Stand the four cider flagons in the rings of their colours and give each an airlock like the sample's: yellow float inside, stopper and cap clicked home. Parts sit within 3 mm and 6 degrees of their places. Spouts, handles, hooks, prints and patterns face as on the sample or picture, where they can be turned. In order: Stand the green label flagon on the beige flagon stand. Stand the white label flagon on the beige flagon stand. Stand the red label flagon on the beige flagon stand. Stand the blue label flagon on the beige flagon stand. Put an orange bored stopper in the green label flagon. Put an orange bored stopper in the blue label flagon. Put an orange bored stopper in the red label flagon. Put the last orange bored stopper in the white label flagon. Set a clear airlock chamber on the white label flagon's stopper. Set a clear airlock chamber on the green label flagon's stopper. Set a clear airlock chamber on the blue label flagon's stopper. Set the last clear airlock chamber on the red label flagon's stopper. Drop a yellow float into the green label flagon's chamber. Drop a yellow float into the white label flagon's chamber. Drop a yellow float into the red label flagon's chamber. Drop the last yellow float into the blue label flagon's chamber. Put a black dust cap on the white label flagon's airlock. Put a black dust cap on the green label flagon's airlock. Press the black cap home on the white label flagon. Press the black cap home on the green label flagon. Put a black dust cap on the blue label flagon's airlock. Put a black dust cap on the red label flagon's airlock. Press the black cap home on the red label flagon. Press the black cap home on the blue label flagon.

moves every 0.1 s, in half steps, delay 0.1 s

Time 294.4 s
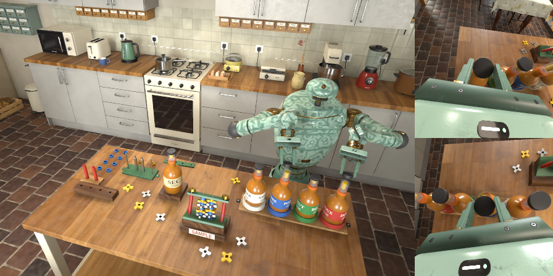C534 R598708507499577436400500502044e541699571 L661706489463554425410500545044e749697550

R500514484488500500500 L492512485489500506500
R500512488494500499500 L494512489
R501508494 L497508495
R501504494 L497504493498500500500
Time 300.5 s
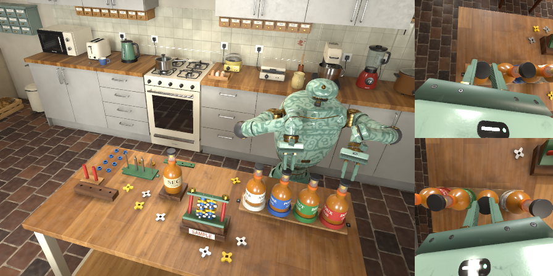C534 R598710501499592461400500503024e549693564 L659707484471576442411500545030e736688548

R501452535 L519456535
R500466551 L523468546
R502470565 L528470555
R501470571 L530470559
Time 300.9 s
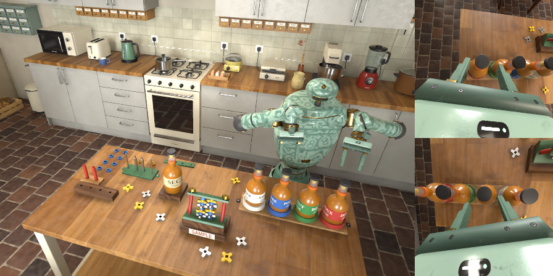C534 R598698510499592460400500503060e548685567 L663696492471576442411500545060e740682550

R501476559 L525476548
R502484539 L517486533
R501494518 L508494515502500498500
L503498505
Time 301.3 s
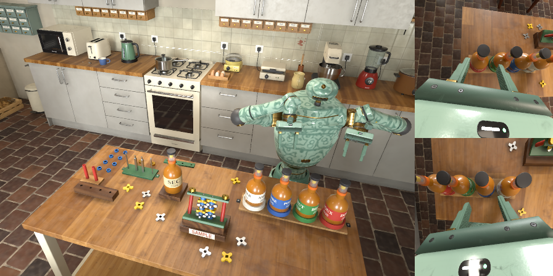C534 R598693521499592460400500502060e544680573 L667691502471576441411500545060e747678553

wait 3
R500500502
hold
L500502502
hold
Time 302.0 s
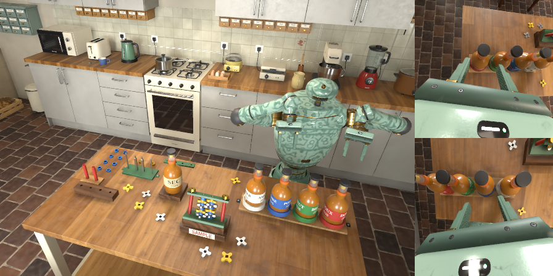C534 R598693521499592461400500502060e544680574 L668691502471576442411500545060e747678554

hold
hold
hold
hold
